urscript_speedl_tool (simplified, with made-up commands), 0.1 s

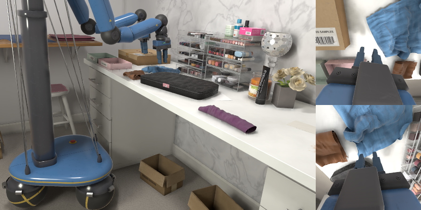R 43 287 1629, 10 99 6, 85 -11 52, 27. L -70 265 1829, 15 99 7, 36 1 -93, 26. Base. Camera 1126, 2 32 95, 100 -6 0

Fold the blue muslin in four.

right: speedl(in_tool([-0.005, -0.041, 0.001, 0.13, 0.00, 0.00]), a=5)
right: rq_move(183)
left: speedl(in_tool([-0.042, 0.006, -0.003, 0.01, -0.01, 0.67]), a=5)
left: rq_move(185)
set_base([0.000, 0.000, 0.00])
